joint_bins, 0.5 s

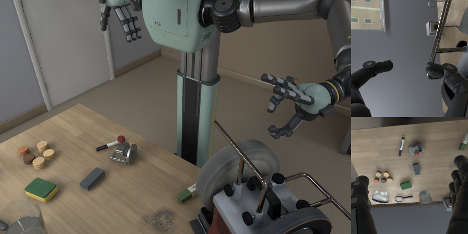R joints 147 9 -107 102 -70 54 93, 410 12 507, 0 0 -100, 0 100 0, 126, tips 0 -75 145, 23 74 147, 0 74 147, -23 74 147. L joints 51 112 -72 91 11 50 93, 503 601 448, 82 -51 -26, -23 12 -96, 46, tips 0 33 129, 23 -102 129, 0 -31 130, -23 -100 131. Torso joints 814. Camera 1049 759 831, -64 -50 -58, -62 79 0

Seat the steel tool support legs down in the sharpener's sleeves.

128 128 128 129 128 128 128 255 128 128 128 128 128 128 128 128 128 128 128 128 129 131 129 131 127 128 129 94 128 128 128 128 128 128 128 128 128 128 128 128 128
